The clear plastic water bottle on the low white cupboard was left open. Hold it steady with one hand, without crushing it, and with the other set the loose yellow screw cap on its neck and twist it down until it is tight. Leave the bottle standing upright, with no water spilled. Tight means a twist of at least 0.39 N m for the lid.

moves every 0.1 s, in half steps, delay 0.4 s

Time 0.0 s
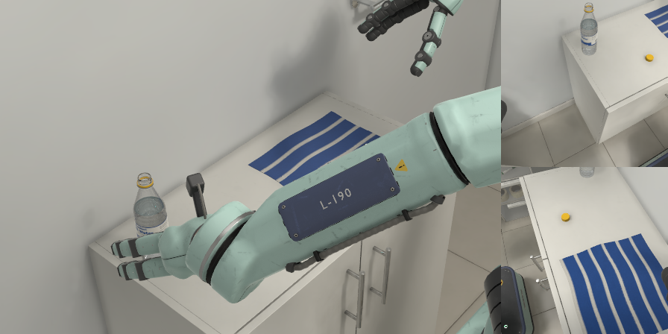C537 R561691600433567468459503591152t500408677i515590678m485590678e657605559 L470678449471561574593498538152t500592677i515409678m485409678e570596398

hold
R497500497t500504500i500497500m500497500 L499504503499500498500t500496500i500504500m500504500
R493502494499500503500t500507500i500493500m500493500 L500508509500502496500t500493500i500508500m500508500
R483504488498498505500t500510500i500490500m500490500 L498518521498504490500t500490500i500510500m500510500
R476506480496498506500t500510500i500490500m500490500 L497528532495504485500t500490500i500510500m500510500
R466510474495498509500t500509500i500490500m500490500 L497540546492506477500t500491500i500510500m500510500
R458512467494498511500t500507500i500490500m500490500 L497550556489506472500t500493500i500510500m500510500
R454512462493498514500t500506499i500490499m500490499 L497554565487506471500t500494500i500511500m500511500
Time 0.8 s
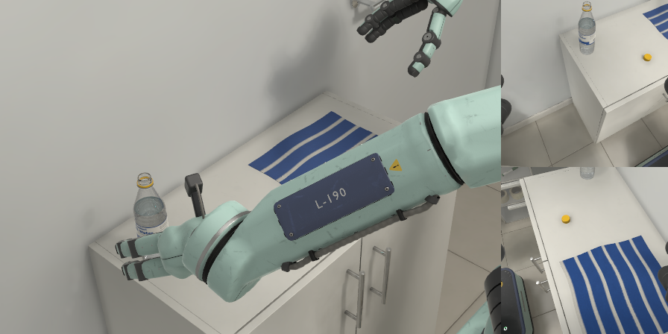C537 R559691598432565467458502591142t500417677i515581679m485581679e657605559 L470681452476564573593493536142t500583677i515419678m485419678e567596398

R454510462493498514500t500506499i500490499m500490499 L501554570485506472500t500494500i500511500m500511500
R456512463494500511500t500506500i500489500m500489500 L504552571483506473500t500493500i500511500m500511500
R459512464494502511500t500507500i500495500m500495500 L505550573480506476500t500493500i500511500m500511500
R461512463496502511500t500508500i500494500m500494500 L508548574479504479500t500492500i500511500m500511500
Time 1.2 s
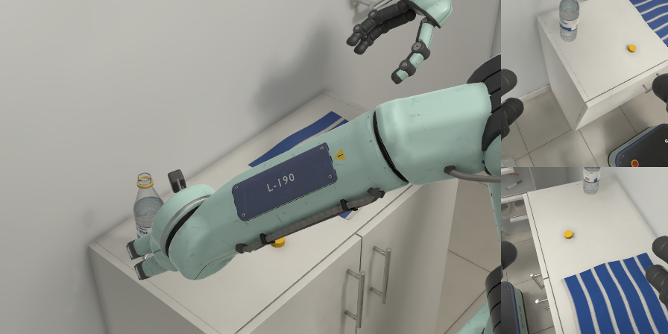C537 R551693591428559464457503590122t500426677i515570678m485570678e654607561 L470691462491572569592479533122t500575677i515430678m485430678e554599401

R463514467495502509500t500509500 L510546575478504481500t500492500i500511500m500511500
R465514468497502508500t500500501i500496500m500496500 L510544575477504484500t500491500i500510500m500510500
R467514471497504508500t500511501i500488500m500488500 L511542576476502487500t500491500i500505500m500505500
R470516472496506506500t500499500i500499500m500499500 L516540577476500491500t500491500i500503500m500503500
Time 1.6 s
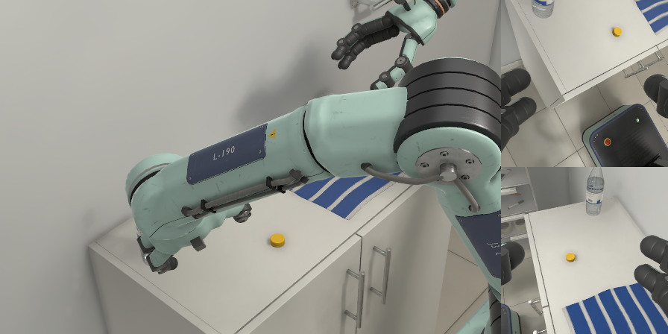C537 R541696583423551462457503590105t500434677i515561678m485561678e650608563 L472702478508581558588467533100t500566677i515443678m485443678e539604406

R472518473498506505500t500503499i500502500m500502500 L518540578475500494500t500491500
R475520474500506504500 L522540580476500496500t500499500i500504500m500504500
R477522473499506503500 L523542582477500498500t500490499i500511499m500511499
R480526476498508501500 L524544581478500499500t500498500i500501500m500501500
